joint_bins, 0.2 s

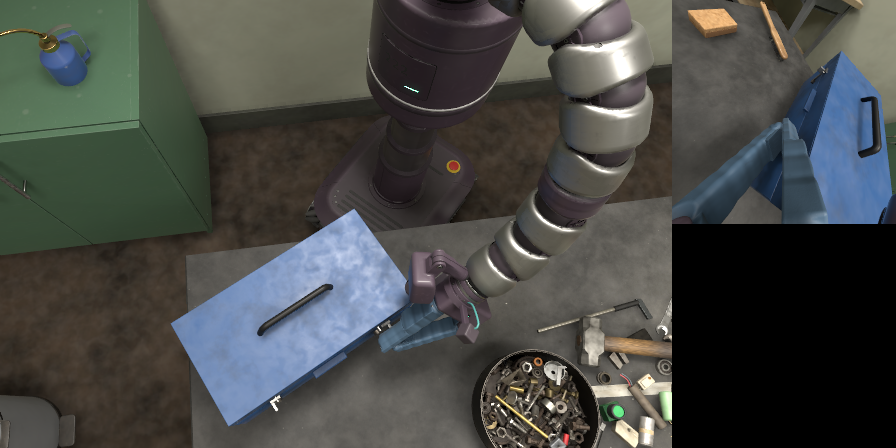R joints -29 25 -23 22 -67 14 -74, 566 284 143, 70 -27 -66, 26 -77 59, 0. Torso joints 334. Camera 729 275 1134, -27 -20 -94, -61 79 1

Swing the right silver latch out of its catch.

124 129 126 128 132 129 133 0 128
